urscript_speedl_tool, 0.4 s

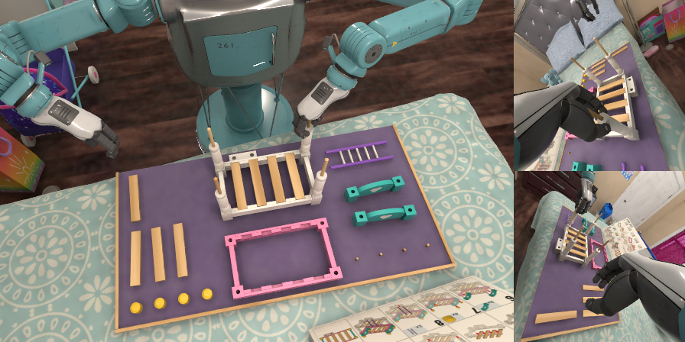R -347 611 371, 0 100 -1, 92 0 -38, 32, tips 15 24 124, 24 70 125, 6 70 125. L 102 695 466, 1 100 -1, 76 0 65, 16, tips 14 -32 124, 24 -63 125, 6 -62 125. Base. Camera 876, -3 89 45, 100 3 0

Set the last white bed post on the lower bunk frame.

speedl(in_tool([0.000, 0.000, 0.000, 0.00, 0.00, 0.00]), a=5) # right
rq_move(171) # right
set_thumb([0.000, 0.000, 0.000]) # right
set_index([0.000, 0.000, 0.000]) # right
set_middle([0.000, 0.000, 0.000]) # right
speedl(in_tool([-0.004, 0.001, 0.004, 0.02, 0.04, 0.00]), a=5) # left
rq_move(253) # left
set_thumb([0.000, 0.000, 0.000]) # left
set_index([0.000, 0.000, 0.000]) # left
set_middle([0.000, 0.000, 0.000]) # left
set_base([0.000, 0.000, 0.000])
